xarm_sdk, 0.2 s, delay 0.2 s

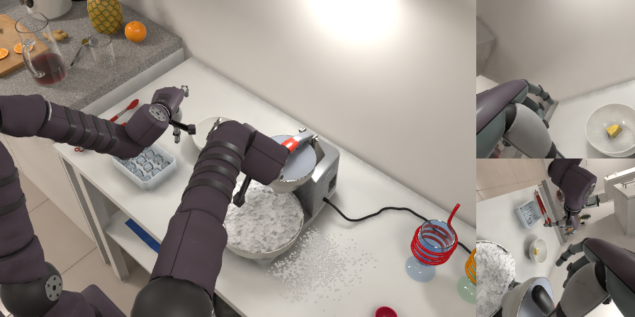R 571 47 314, 58 0 -82, 0 100 0, 70, tips 15 -17 140, 15 101 141, 7 35 76, -9 34 66, -22 32 59. L 623 370 206, 35 23 -91, -76 -49 -42, 82, tips 15 25 137, 15 -109 140, 7 -35 80, -9 -33 70, -23 -32 62. Camera 6 -438 1175, 47 46 -75, 68 -73 -1
right.set_servo_cartesian([571.4, 47.1, 314.0, 180.0, 35.2, 180.0])
right.set_gripper_position(518)
right.move_thumb(15.3, -17.0, 139.7)
right.move_index(15.2, 100.7, 140.8)
right.move_middle(6.8, 34.6, 75.8)
right.move_ring(-8.9, 34.0, 65.8)
right.move_little(-22.5, 32.0, 59.2)
left.set_servo_cartesian([623.0, 369.6, 205.6, -155.1, 0.1, -57.0])
left.set_gripper_position(610)
left.move_thumb(15.0, 24.8, 137.2)
left.move_index(14.6, -109.4, 140.2)
left.move_middle(6.6, -34.8, 79.7)
left.move_ring(-8.7, -32.6, 70.0)
left.move_little(-22.5, -31.6, 62.4)

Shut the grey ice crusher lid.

right.set_servo_cartesian([514.4, 22.6, 375.2, 180.1, 35.0, 180.0])
right.set_gripper_position(609)
right.move_thumb(15.3, -25.0, 137.7)
right.move_index(15.3, 109.5, 140.5)
right.move_middle(6.8, 34.8, 79.0)
right.move_ring(-8.9, 32.1, 69.4)
right.move_little(-22.6, 32.5, 61.5)
left.set_servo_cartesian([623.1, 369.5, 205.7, -155.0, 0.1, -57.0])
left.set_gripper_position(609)
left.move_thumb(15.1, 24.9, 137.5)
left.move_index(14.7, -109.4, 139.9)
left.move_middle(6.6, -34.8, 79.8)
left.move_ring(-8.7, -32.6, 69.6)
left.move_little(-22.5, -31.6, 62.5)
